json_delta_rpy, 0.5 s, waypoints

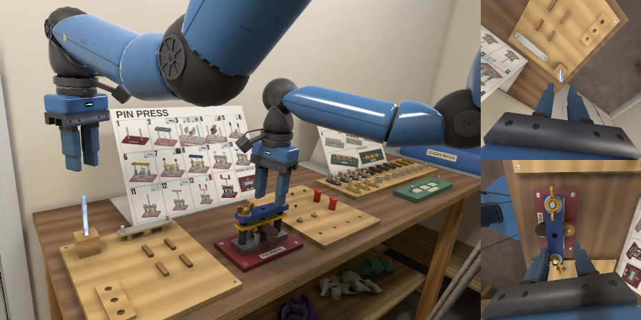R 473 -27 918, 0 -1 -100, 99 17 0, 46. L 616 326 1006, 0 0 -100, -50 87 0, 28. Base. Camera 2 450 1204, 74 -60 -30, -61 -79 7

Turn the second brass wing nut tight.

{"right": {"position": {"x": 34.2, "y": -25.6, "z": 0.2}, "rotation": {"roll": 0.3, "pitch": 0.4, "yaw": 4.8}, "grip": 0.48}, "left": {"position": {"x": 0.7, "y": 0.6, "z": -0.7}, "rotation": {"roll": 0.1, "pitch": -0.1, "yaw": -0.3}}, "base": {"forward": 0.1, "left": 0.0, "turn_left": 0.0}}
